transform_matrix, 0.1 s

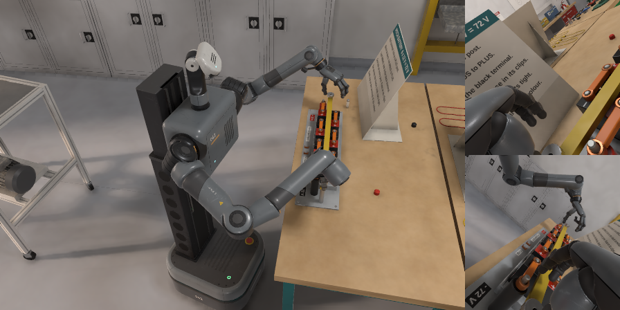R 503 83 135, -8 19 -98, -36 91 21, 76, tips 17 0 124, 28 93 125, 6 93 125, -13 40 66. L 385 623 136, 21 -4 -98, -97 13 -21, 75, tips 17 -1 123, 28 -92 124, 6 -92 125, -13 -40 67. Base. Camera 731 -947 1229, -37 63 -68, 89 45 -7
right matrix: -0.931 -0.357 -0.079 0.503 -0.366 0.910 0.193 0.083 0.003 0.209 -0.978 0.135; gripper: 0.076; thumb: 0.017 0.000 0.124; index: 0.028 0.093 0.125; middle: 0.006 0.093 0.125; ring: -0.013 0.040 0.066
left matrix: -0.137 -0.969 0.205 0.385 -0.991 0.133 -0.035 0.623 0.007 -0.208 -0.978 0.136; gripper: 0.075; thumb: 0.017 -0.001 0.123; index: 0.028 -0.092 0.124; middle: 0.006 -0.092 0.125; ring: -0.013 -0.040 0.067
base: 0.000 0.000 0.000

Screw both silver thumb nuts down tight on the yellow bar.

right matrix: -0.917 -0.390 -0.080 0.505 -0.398 0.898 0.185 0.081 -0.001 0.201 -0.980 0.135; gripper: 0.070; thumb: 0.017 0.003 0.124; index: 0.028 0.090 0.125; middle: 0.006 0.088 0.125; ring: -0.013 0.040 0.067
left matrix: -0.103 -0.974 0.200 0.384 -0.995 0.100 -0.023 0.623 0.002 -0.201 -0.980 0.136; gripper: 0.065; thumb: 0.017 -0.007 0.123; index: 0.027 -0.086 0.124; middle: 0.006 -0.087 0.125
